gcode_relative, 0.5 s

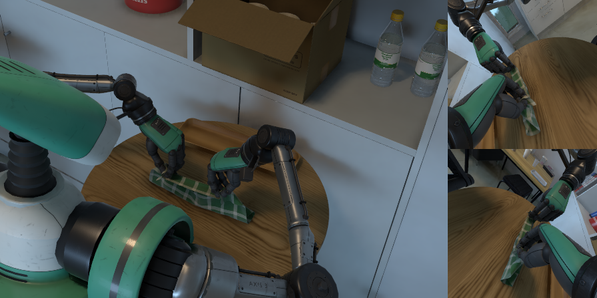R 471 -149 873, 0 0 -100, 2 100 0, 0, tips 17 45 121, 22 57 125, 4 54 124, -12 52 122, -28 54 109. L 472 7 874, -1 0 -100, 2 100 0, 0, tips 15 -46 121, 21 -58 125, 4 -54 124, -13 -51 122, -28 -53 109. Base. Camera -417 -536 1862, 69 30 -66, 43 -90 3

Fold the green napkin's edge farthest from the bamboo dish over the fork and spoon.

T1 G91 G1 X67.0 Y-1.8 Z-24.9 A0.0 B0.0 C0.0 S0.5
T1 M100 (thumb) 0.2 1.2 -0.6
T1 M100 (index) 0.2 -1.1 -0.2
T1 M100 (middle) 0.1 -1.4 -0.1
T1 M100 (ring) 0.0 -1.1 0.0
T1 M100 (little) -0.1 -1.2 0.0
T2 G91 G1 X66.4 Y-1.8 Z-25.2 A0.0 B0.0 C0.0 S0.5
